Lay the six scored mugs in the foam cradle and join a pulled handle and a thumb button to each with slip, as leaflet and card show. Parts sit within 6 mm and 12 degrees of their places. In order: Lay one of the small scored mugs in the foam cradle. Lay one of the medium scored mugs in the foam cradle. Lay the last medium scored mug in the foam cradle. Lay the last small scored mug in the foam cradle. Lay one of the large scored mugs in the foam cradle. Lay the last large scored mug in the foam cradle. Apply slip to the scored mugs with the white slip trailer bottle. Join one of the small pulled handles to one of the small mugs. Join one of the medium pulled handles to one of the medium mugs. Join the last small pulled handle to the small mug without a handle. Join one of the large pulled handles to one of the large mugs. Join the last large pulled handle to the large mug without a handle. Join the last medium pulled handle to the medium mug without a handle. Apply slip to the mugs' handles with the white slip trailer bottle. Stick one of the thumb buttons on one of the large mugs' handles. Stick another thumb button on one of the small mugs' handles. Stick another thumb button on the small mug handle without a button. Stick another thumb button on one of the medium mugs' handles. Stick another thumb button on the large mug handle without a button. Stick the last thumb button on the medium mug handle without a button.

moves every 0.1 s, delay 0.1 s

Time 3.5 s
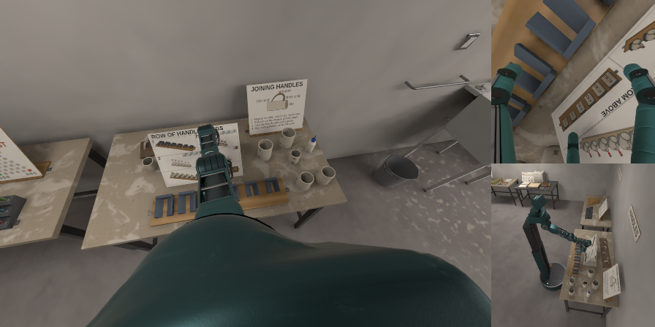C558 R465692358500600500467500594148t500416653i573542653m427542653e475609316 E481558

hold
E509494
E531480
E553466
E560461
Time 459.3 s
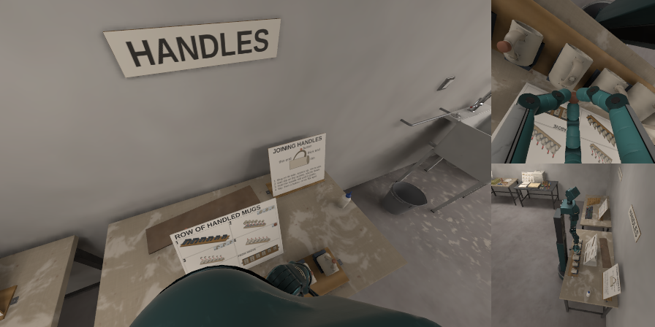C548 R533682276493600501408494461010t500488652i512507652m488507652e474645227 E478548

R504502497m507495497
R509504494500500499500
R509507494
R506510496499500498500
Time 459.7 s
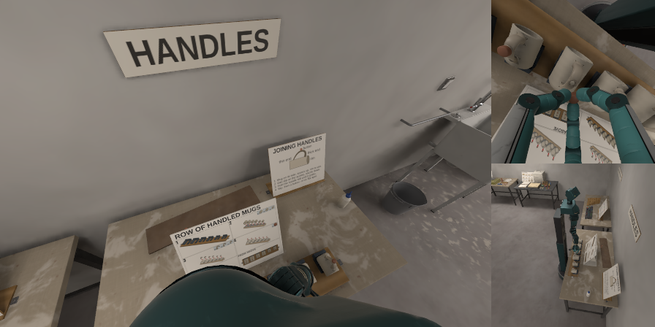C548 R535682275494600501408494461011t500488652i512507652m488507652e473645229 E478548

R503510498
R501507499
R500505499
R500503500
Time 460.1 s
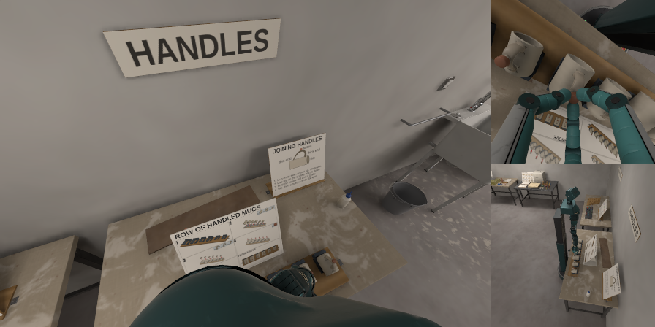C548 R536686273495600500408495461011t500488652i512507652m488507652e472645229 E478548

R500502500i493495497m507495496
hold
hold
R500500500
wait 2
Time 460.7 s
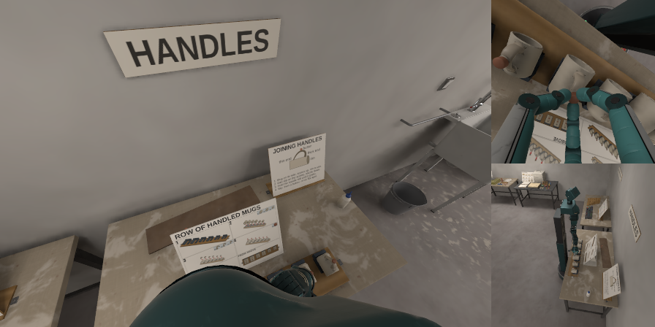C548 R537687273495600500408496461010t500488652i512507652m488507652e472645229 E478548

hold
R500500500
hold
Ri493495496m507495496
Ri493495496m507495496
Rt500504498i495496497m505496497
Rt500501499i499499499m501499499
Rt500499500i501500500m499500500
Rt500499500i501501500m499501500
Rt500498500i502501500m498501500
Rt500497500i502501500m498501500
Rt500493500i505503500m495503500
Rt500492500i506504500m494503500
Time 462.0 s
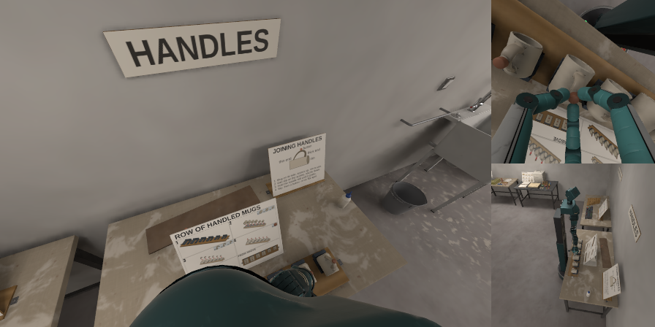C548 R536687273495600500408496461016t500485652i514508652m485508652e472645229 E478548

hold
hold
hold
R500501500
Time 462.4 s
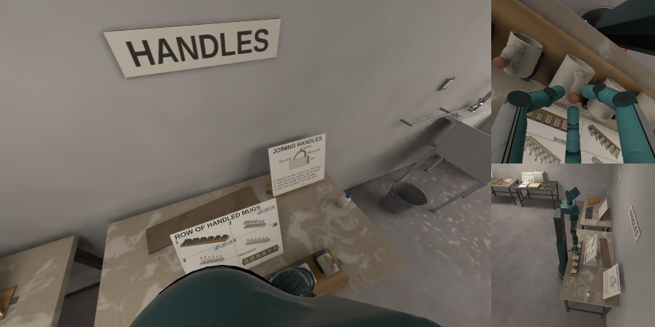C548 R536687273495600500408496461030t500477652i520512652m480512652e472645229 E478548

R499501500t500499501
hold
R499497500
R499492500
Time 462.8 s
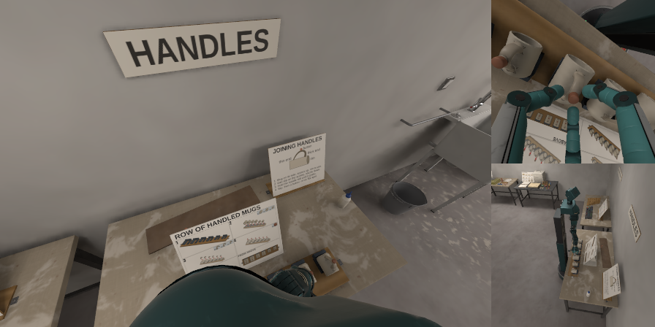C548 R536687273495600500408496461031t500476653i521512652m480512652e472645228 E478548

R500487500
R500484500
R500482500
R500483500
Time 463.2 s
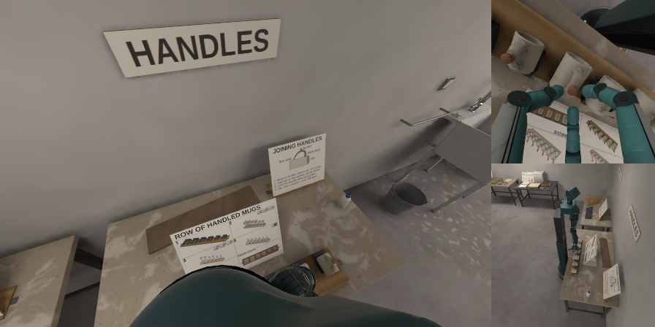C548 R536681273495600500408496461031t500476653i521512652m480512652e473645229 E478548

R500487500
R500493500
hold
hold
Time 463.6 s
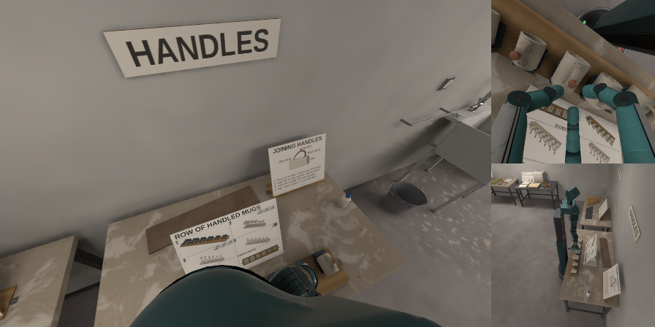C548 R536676273495600500408496461031t500476653i521512652m480512652e475646231 E478548

R500499501500500501500
R502496503499501503500
R505493507497502504500
R512490521497505506500
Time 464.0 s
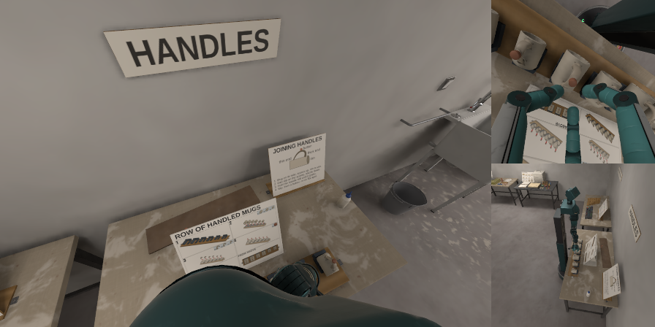C548 R537675274493600499408493462031t500476653i521512652m480512652e477647232 E478548

R518488536499508508500
R520487549501511508500
R519487556502513506500
R516487558503513505500
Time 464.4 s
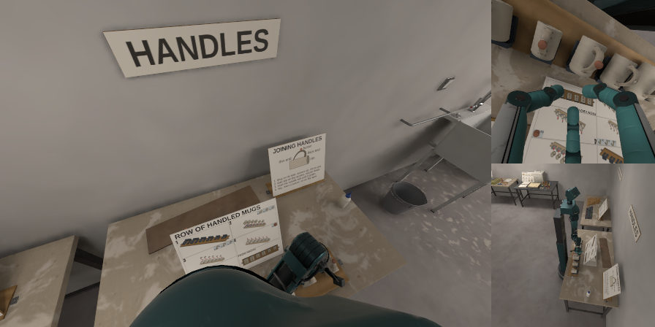C548 R543670291482598500405483475031t500476653i521512652m480512652e496650247 E478548

R512486558504513504500
R508485558504513503500
R506485559504512502500
R502485559504512502500
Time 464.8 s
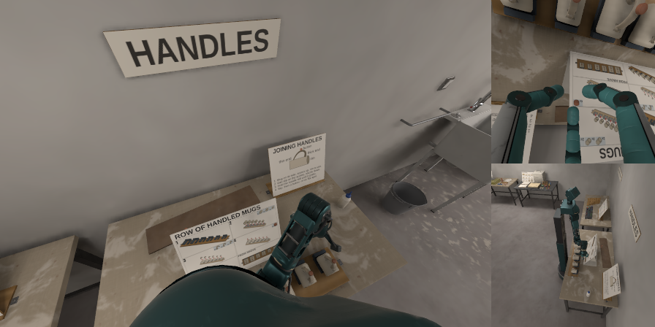C548 R549664318477597509403478493031t500476653i521512652m480512652e512645267 E478548

R498485559503513502500
R493487559502514502500
R487489558502514502500
R478494556501514502500
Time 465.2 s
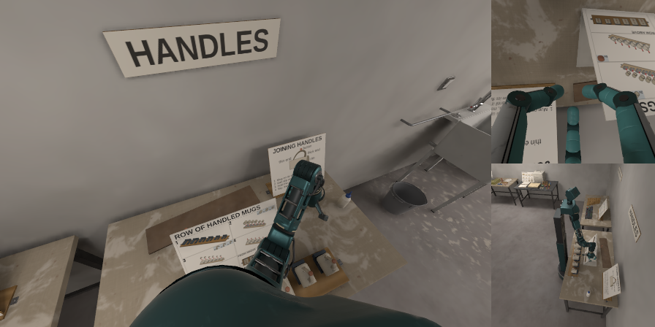C548 R547658344476596517404474512031t500476653i521512652m480512652e517636286 E478548

R471499553499514502500
R463507546498513502500
R456514539498513501500
R451521528497513501500
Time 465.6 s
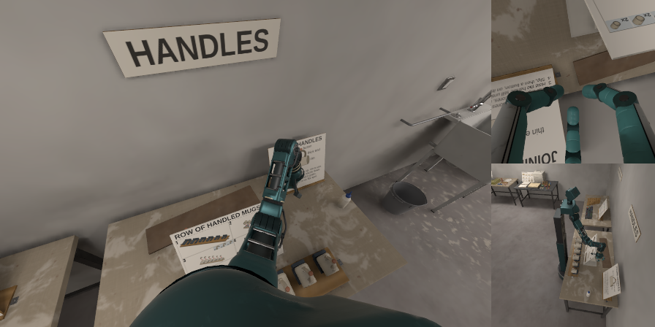C548 R533659366477595519409472532031t500476653i521512652m480512652e513626301 E478548

R448526519497512501500
R447529511497511500500
R447530505497511499500
R447532499496511500500
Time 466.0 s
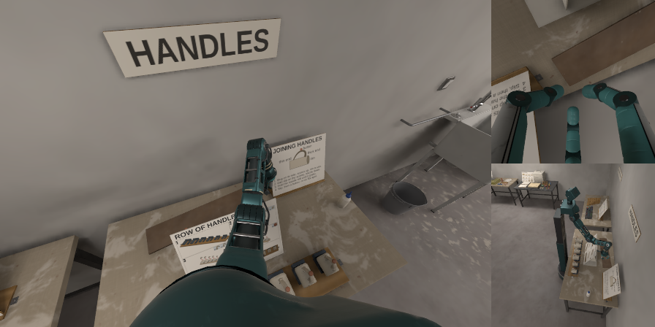C548 R510671374480596518417474549031t500476653i521512652m480512652e502622307 E478548

R447532494496512500500
R447531490497513500500
R448530487497514500500
R448527483496517500500
